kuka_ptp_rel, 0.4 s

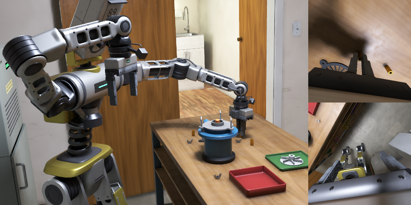R joints 144 48 -104 119 -46 97 -111, 295 -170 1224, 0 0 -100, 0 -100 0, 110. L joints 83 62 -106 55 -80 70 47, 473 534 886, 0 0 -100, 82 -57 0, 12. Torso joints 461. Base. Camera 894 -1154 1497, -44 86 -25, 90 44 -6

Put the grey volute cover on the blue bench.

L: PTP_REL {A1 -0.22, A2 0.17, A3 0.09, A4 0.13, A5 0.18, A6 -0.29, A7 -0.10}
L: GRIP(30.5)
